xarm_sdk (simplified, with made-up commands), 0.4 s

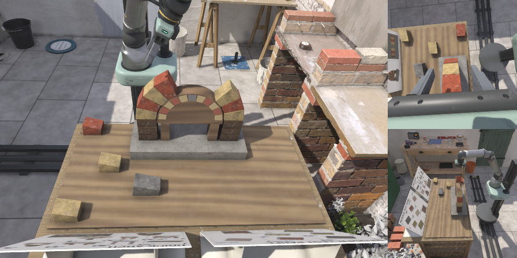R 566 119 426, 0 -44 -90, -100 1 0, 72. Base. Camera 1344 181 858, -71 9 -70, 6 100 7
arm.set_servo_cartesian([566.2, 119.4, 426.0, -179.8, -26.3, -90.6])
arm.set_gripper_position(555)
base.move(0.0, 0.0, 0.0)

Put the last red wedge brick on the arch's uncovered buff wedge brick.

arm.set_servo_cartesian([544.3, 12.9, 447.2, -179.9, -18.1, -90.5])
base.move(0.1, 0.1, 0.0)
